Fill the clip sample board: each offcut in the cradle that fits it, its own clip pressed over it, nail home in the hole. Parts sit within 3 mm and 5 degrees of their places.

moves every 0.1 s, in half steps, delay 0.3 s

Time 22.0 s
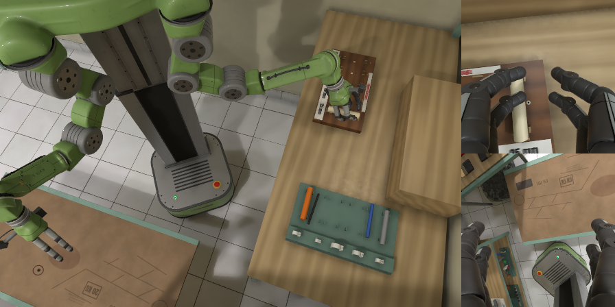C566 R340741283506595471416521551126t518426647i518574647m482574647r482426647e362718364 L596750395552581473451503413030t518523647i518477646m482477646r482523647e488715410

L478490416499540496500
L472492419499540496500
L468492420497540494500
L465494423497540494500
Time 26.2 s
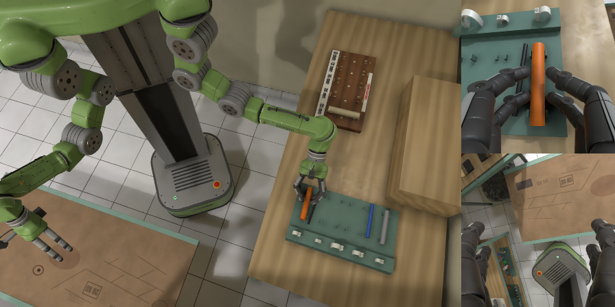C566 R340741283506595471416521551126t518426647i518574647m482574647r482426647e362718364 L551766322486571431407514533017t518516647i518482647m482482647r482520647e490721397

Lt500494500i500505500
Li500505500
Li500505500m500500501r500501501
L500500503t500497498i500504498m500503499r500498500
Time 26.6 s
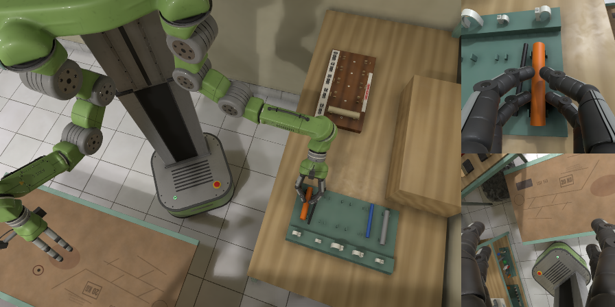C566 R340741283506595471416521551126t518426647i518574647m482574647r482426647e362718364 L551766322486571431407514533003t518508647i518489647m482484647r482517647e490721397

L500494503t500496497i500505497m500505498r500496499
L499488501m500505498
L499480501500500500500t500495499i500506498m500505499r500495499
L499476501t500495499
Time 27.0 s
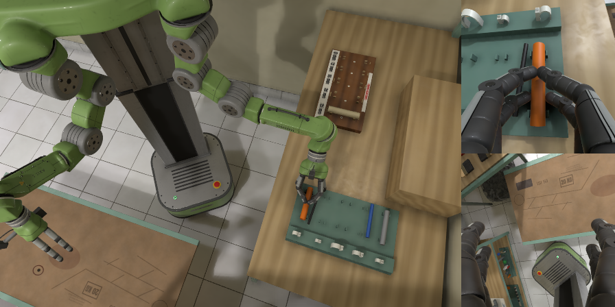C566 R340741283506595471416521551126t518426647i518574647m482574647r482426647e362718364 L551766322486571431407514533000t518505647i518492647m482483647r482518646e490721397

L499468501
L499466501t500496498
L499474501
Li500506497
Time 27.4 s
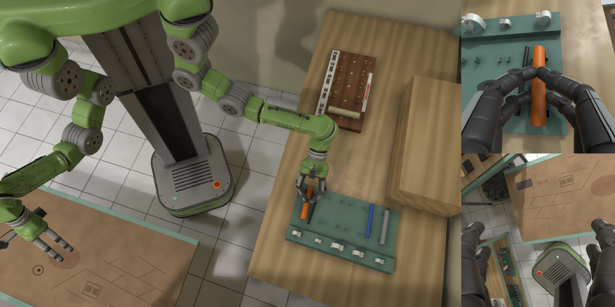C566 R340741283506595471416521551126t518426647i518574647m482574647r482426647e362718364 L551763322486571431407514533000t518504647i518492647m482485646r482517646e490720397

Lt500497498
Li500505497
Li500505498
L500494503
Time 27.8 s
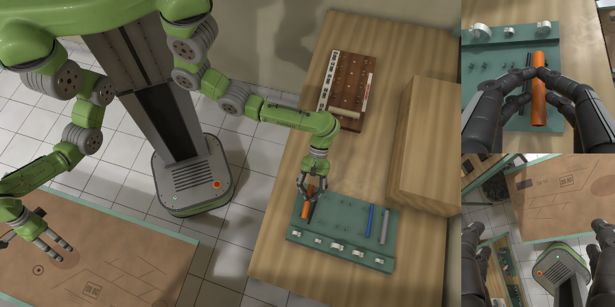C566 R340741283506595471416521551126t518426647i518574647m482574647r482426647e362718364 L551759322486571431407514533000t518504647i518491647m482485647r482517646e490718397

L500472503
L504450507500498500500i500505498
L525452526501486501500
L548468548500472503500t500497498
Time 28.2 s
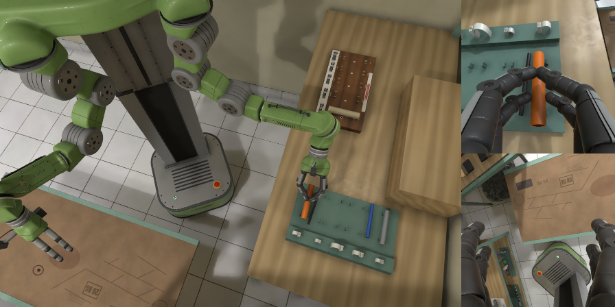C566 R340741283506595471416521551126t518426647i518574647m482574647r482426647e362718364 L551759322486571431407514533000t518504646i518491647m482485647r482517646e490718397

L562480562500464503500i500504498
L566484567500462503500e502504517
L565488568500462503500e502504517
L562490571500460503500t500498499e502502517
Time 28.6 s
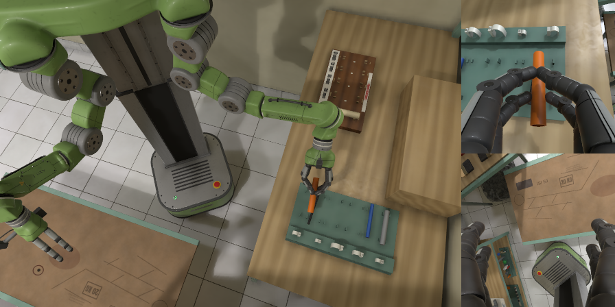C566 R340741283506595471416521551126t518426647i518574647m482574647r482426647e362718364 L556750326492571430404513524000t518504646i518491647m482485647r482517646e490716399

L561490575500460503500e500500517
L556492579500460503500e500500517
L553494582500462503500e500500517
L550496585500462503500e498500518
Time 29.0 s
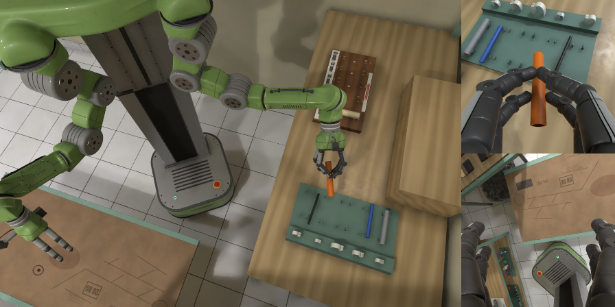C566 R340741283506595471416521551126t518426647i518574647m482574647r482426647e362719364 L570748340509571430401510497000t518504646i518491646m482485647r482517646e491716402

L548496590500462503500e497502517
L543498591500462503500e494502517
L540498594499460501500e494504517
L535500597499460501500e491504517
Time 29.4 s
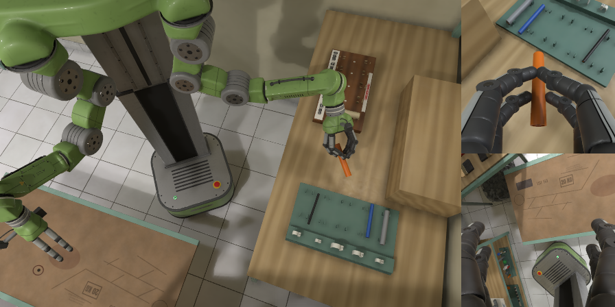C566 R340741283506595471416521551126t518426647i518574647m482574647r482426647e362719364 L582747357526571435405508471000t518504646i518492646m482485647r482517646e491716406

Re500498500 L529502600499462501500e491506517
L525502601499462501500
L519504604500462503500
L515506605499460501500
